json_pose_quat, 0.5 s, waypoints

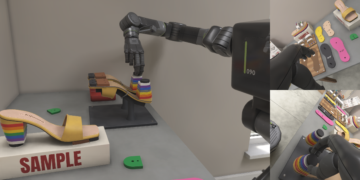R 389 -337 167, 0 2 -100, 15 99 2, 28, tips 14 25 124, 24 69 125, 7 69 125, -10 42 56, -22 41 51. L 324 263 316, 0 0 -100, -100 0 0, 96, tips 15 12 123, 21 -106 124, 4 -106 125, -13 -107 122, -28 -104 102. Base. Camera 708 534 343, -32 -91 -27, -94 33 1
{"right": {"position": [0.389, -0.337, 0.167], "rotation": [0.000, -0.075, -0.997, -0.010], "gripper": 0.028, "thumb": [0.014, 0.025, 0.124], "index": [0.024, 0.069, 0.125], "middle": [0.007, 0.069, 0.125], "ring": [-0.010, 0.042, 0.056], "little": [-0.022, 0.041, 0.051]}, "left": {"position": [0.324, 0.263, 0.316], "rotation": [0.000, -0.707, 0.707, 0.001], "gripper": 0.096, "thumb": [0.015, 0.012, 0.123], "index": [0.021, -0.106, 0.124], "middle": [0.004, -0.106, 0.125], "ring": [-0.013, -0.107, 0.122], "little": [-0.028, -0.104, 0.102]}, "base": [0.000, 0.000, 0.000]}

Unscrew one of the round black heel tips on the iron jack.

{"right": {"position": [0.389, -0.335, 0.167], "rotation": [-0.004, -0.172, -0.985, -0.011], "gripper": 0.036, "thumb": [0.014, 0.021, 0.125], "index": [0.024, 0.073, 0.125], "middle": [0.007, 0.072, 0.126], "ring": [-0.010, 0.041, 0.056], "little": [-0.021, 0.041, 0.052]}, "left": {"position": [0.324, 0.263, 0.315], "rotation": [-0.001, -0.707, 0.707, 0.000]}, "base": [-0.001, 0.000, 0.000]}
